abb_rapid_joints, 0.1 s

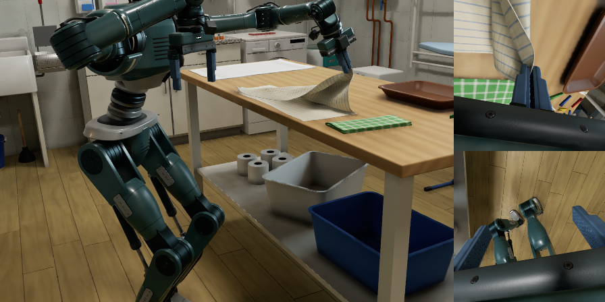R joints 100 69 -75 127 -72 107 -98, 330 -267 728, 1 0 -100, -34 -94 0, 110. L joints 94 34 -86 75 -112 90 -6, 627 247 680, 35 22 -91, 65 64 41, 2. Torso joints 362. Camera 860 -1364 944, -36 88 -31, 93 37 -5
T_ROB_R: MoveAbsJ [100.0,68.6,-74.8,127.3,-71.8,106.6,-98.3], vmax, fine, tool0;
T_ROB_R: g_MoveTo 110.0;
T_ROB_L: MoveAbsJ [93.6,33.7,-85.7,75.2,-112.3,89.6,-5.9], vmax, fine, tool0;
T_ROB_L: g_MoveTo 2.3;
Set_torso [361.6];

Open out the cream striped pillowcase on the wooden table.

T_ROB_L: MoveAbsJ [92.6,35.4,-86.9,73.6,-115.6,83.1,-15.4], vmax, fine, tool0;
T_ROB_L: g_MoveTo 0.0;
